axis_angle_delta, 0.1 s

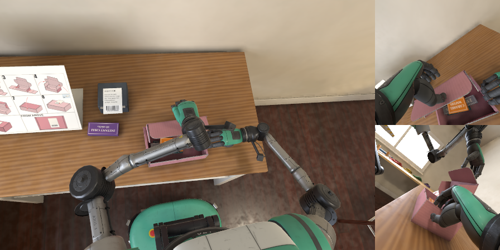R 406 -139 73, 2 73 -68, -1 68 73, 22, tips 15 29 124, 21 65 126, 5 65 125, -12 65 121, -28 67 109. L 471 -36 258, 5 -1 -100, -100 0 -5, 47, tips 15 -16 124, 21 -78 125, 4 -78 126, -12 -78 122, -28 -80 109. Base. Camera 187 126 1105, 29 -18 -94, -18 -98 13

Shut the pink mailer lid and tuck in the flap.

right position: -0.2 0.0 -1.9; rotation: -0.94 0.33 -0.09 2.3; gripper: 0.7; thumb: 0.0 0.0 0.0; index: -0.1 -1.8 -0.5; middle: 0.0 -1.1 -0.3; ring: 0.0 0.0 0.0; little: 0.0 0.0 0.0
left position: -3.1 -0.1 -2.3; rotation: 0.04 -1.00 -0.01 2.4; gripper: 4.7; thumb: 0.0 0.1 0.0; index: 0.0 0.0 0.0; middle: 0.0 0.0 0.0; ring: 0.0 0.0 0.0; little: 0.0 0.0 0.0
base: 0.0 0.0 0.0
